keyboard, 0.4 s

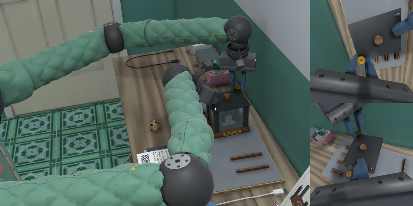R 115 814 1247, 54 70 46, 65 0 -76, 0. L 204 814 1321, 0 100 0, -95 0 30, 22. Camera 1732, -5 54 84, 100 9 0

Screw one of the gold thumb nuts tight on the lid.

L> d1 w1 e45 x5
